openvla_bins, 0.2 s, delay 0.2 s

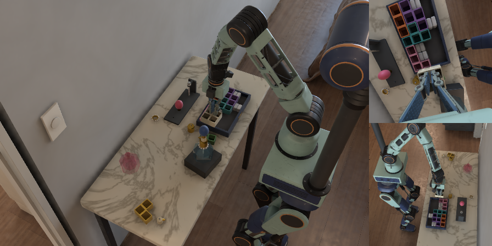R 126 -50 1689, 0 64 77, 86 39 -34, 6. Base. Camera 1395, -2 -64 -77

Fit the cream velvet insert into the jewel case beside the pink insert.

140 134 143 127 125 126 0 128 128 128
